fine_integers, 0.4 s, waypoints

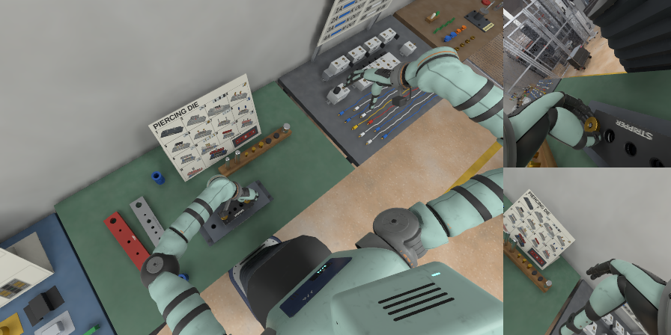R 377 -441 1303, 0 0 -100, 100 0 0, 81, tips 13 -10 103, 20 89 104, 5 90 105. L 379 -55 930, 0 0 -100, 47 88 0, 22, tips 12 -23 105, 20 -57 105, 5 -57 105. Base. Camera 243 118 1844, 24 -28 -93, -61 -79 8
37665,-44140,130297,-22210,-22208,-12,8060,1265,-1035,10330,1990,8889,10432,531,8960,10529,37851,-5537,93020,7532,30474,-22,2192,1238,-2271,10455,2018,-5733,10540,505,-5713,10525,0,0,0

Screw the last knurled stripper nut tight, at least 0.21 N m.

37663,-44106,130318,-22218,-22213,-2,8060,1258,-1031,10331,1997,8894,10430,537,8961,10529,37946,-5592,93059,16981,26409,63,606,1431,-3234,10172,1920,-5172,10434,505,-5154,10333,-1,-1,-1
